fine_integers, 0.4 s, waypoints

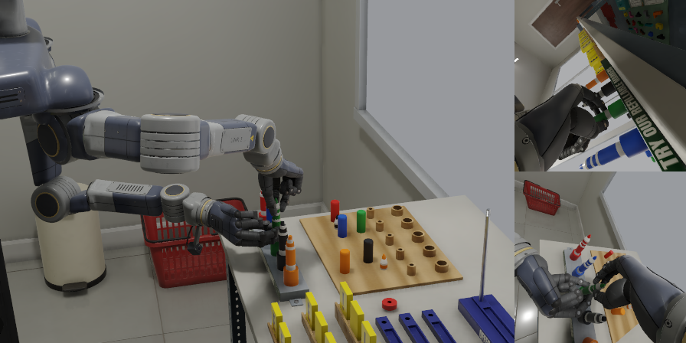R 476 -230 126, 0 -1 -100, 79 61 -1, 7, tips 15 36 124, 24 59 125, 6 59 125, -10 41 57, -22 41 52. L 473 -226 70, 94 -35 -5, 35 94 -1, 12, tips 15 -33 124, 24 -60 125, 6 -61 125, -10 -43 56, -22 -42 51. Base. Camera -191 -1640 905, 37 83 -41, 91 -42 -4
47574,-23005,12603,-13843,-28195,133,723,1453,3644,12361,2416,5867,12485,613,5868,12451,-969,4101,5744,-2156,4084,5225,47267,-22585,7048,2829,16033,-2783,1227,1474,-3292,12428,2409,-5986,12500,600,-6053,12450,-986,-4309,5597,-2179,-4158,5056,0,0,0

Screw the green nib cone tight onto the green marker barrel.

47428,-22771,12600,-20187,-24021,65,0,1630,4581,12015,2238,5302,12302,628,5283,12185,-973,4157,5682,-2140,4133,5177,47269,-22503,7028,2816,16033,-2761,39,1583,-5177,11789,2176,-4987,12163,550,-5100,12007,-1010,-4258,5584,-2104,-4075,5101,6,2,1
